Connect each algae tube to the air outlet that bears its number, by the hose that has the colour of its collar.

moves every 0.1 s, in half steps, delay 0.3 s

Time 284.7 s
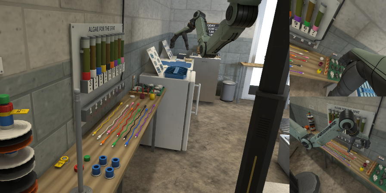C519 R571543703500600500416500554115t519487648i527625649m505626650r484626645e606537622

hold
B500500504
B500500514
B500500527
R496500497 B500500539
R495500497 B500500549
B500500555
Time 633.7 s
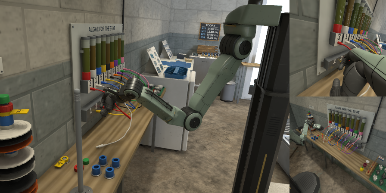C519 R455612510450587502473482594018t522530628i523582630m508553589r487548580e568612510

R499606506484472497500
R500596529489478496500
R500578549492484498500
R496550558
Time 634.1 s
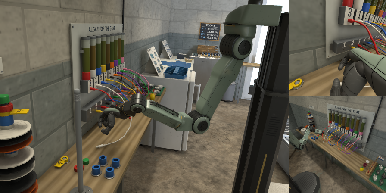C519 R456636506453586480453495588018t522530628i523582630m508553589r487548580e579617518

R491524555498498500500
R493508535
R497502514
hold
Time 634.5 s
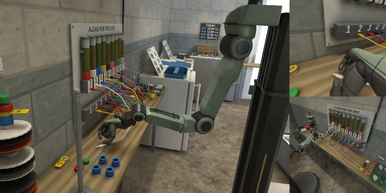C519 R456650514457586471444500583018t522530628i523582630m508553589r487548580e583619523

hold
R498516500500504500500t500503500i500497500
R498534498502506500500t500505500i500495500
R498540498502506500500
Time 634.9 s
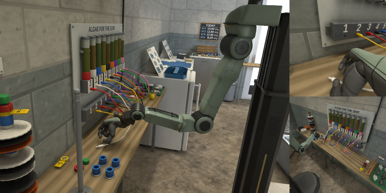C519 R455651519457586471444500583018t522530628i523582630m508553589r487548580e583619524

R498536498i500495500
R498528500500502500500i500495500
R500520500t500501500i500495500
Rt500502500i500495500
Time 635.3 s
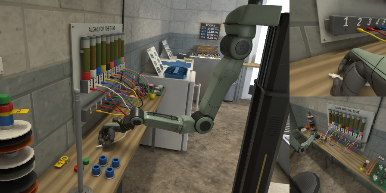C519 R454658518456586473447499585011t522535628i523578630m508553589r487548580e583619523

R502506500t500503500i501495500
Rt500503500i501495500
Rt500503500i501495500
Rt500499501i500499500
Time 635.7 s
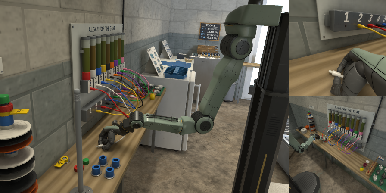C519 R454661518456586473448500585005t523537628i524571631m508553589r487548580e583619523

Rt500504499i501496498m500500499r500500498
Rt500508497i501492496m500500496r500500496
Rt500511496i501490495
R500504502i501490495m500500496r500500496
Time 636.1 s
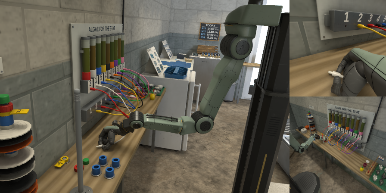C519 R454661518456586473448500585003t523538628i525568631m508553589r487548580e583619523

Rm500500496r500500497
Rm500500496r500500497
Rm500500496r500501497
R502500502m500500496r500501497
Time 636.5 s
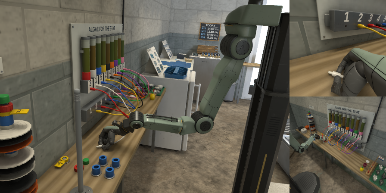C519 R454661518456586473448500585002t523539628i525567630m508553584r487548575e583619523

R504482499
R506462493t501509497i502492496m500500497r500501497
R505454475t501506498i501495497m500501497
R503456456500502500500t501505499i501496498r500501498
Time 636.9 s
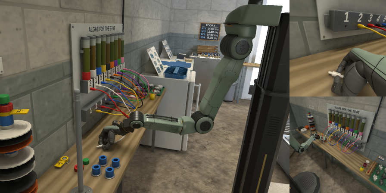C519 R454660518456586474448500585001t522539628i525567630m508553579r486549571e583619523

R495454446506512501500r500502499
R486448448510522500500t501506498i501494497
R485444466515528499500t501507497i501493497
R484444488516532499500t501508496i501492496
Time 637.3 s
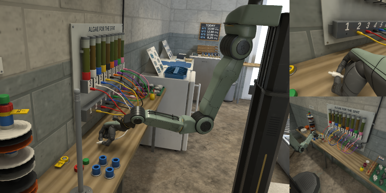C519 R455650510454586477451498587002t522539629i525567631m508554576r486551568e581618520

R483448503516534501500t502509496i502491495
R482452508518534502500t502510496i502490495
R485460515518534504500
R487468524516534503500t501509496i501492495
